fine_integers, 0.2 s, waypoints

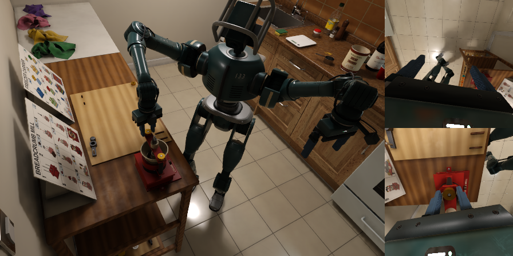R 489 -176 210, 0 -1 -100, -91 42 0, 36. L 438 432 433, 0 1 -100, 72 -69 0, 110. Base. Camera 1095 266 989, -66 -27 -71, -47 88 10
48919,-17594,21003,16916,-26441,85,3635,43818,43200,43266,-28843,-12331,-40,11000,0,0,0

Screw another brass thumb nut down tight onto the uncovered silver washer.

48991,-17515,21057,17009,-26458,99,3873,43790,43202,43285,-28842,-12331,-42,11000,-2,-2,0
